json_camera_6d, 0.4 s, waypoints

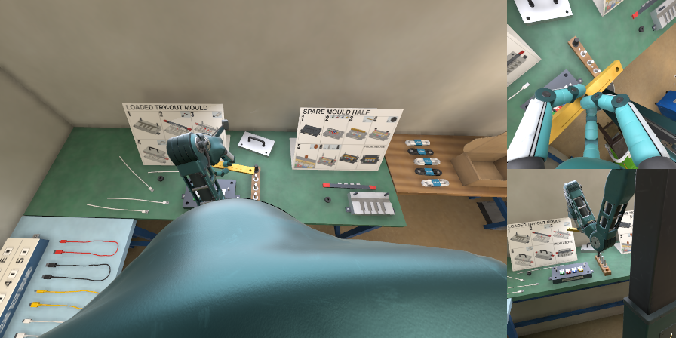R -85 -13 673, 41 37 83, 36 77 -52, 16, tips 0 -19 151, -8 -5 137, -17 10 151. Base. Camera 860, 0 -46 -89
{"arm": {"position": [-0.085, -0.013, 0.673], "rotation": [0.839, -0.514, -0.181, 0.360, 0.772, -0.523], "gripper": 0.016, "thumb": [0.000, -0.019, 0.151], "index": [-0.008, -0.005, 0.137], "middle": [-0.017, 0.010, 0.151]}, "base": [0.000, 0.000, 0.000]}

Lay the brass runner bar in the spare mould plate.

{"arm": {"position": [-0.189, -0.024, 0.661], "rotation": [0.700, -0.671, -0.242, 0.380, 0.638, -0.670], "gripper": 0.001, "thumb": [0.000, 0.003, 0.140], "index": [-0.009, -0.004, 0.137], "middle": [0.013, -0.007, 0.130]}, "base": [0.000, 0.000, 0.000]}
